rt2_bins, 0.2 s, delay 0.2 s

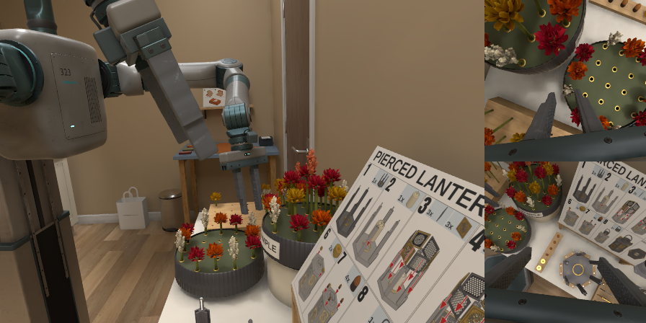R 515 -391 417, 34 16 -93, 43 -90 0, 128. L 570 0 158, 12 -17 -98, -82 -57 0, 37. Base. Camera 613 -780 475, -8 97 -23, 100 7 -5

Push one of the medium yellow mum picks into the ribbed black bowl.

0 128 128 128 128 128 128 0 137 158 134 128 128 135 152 128 128 128
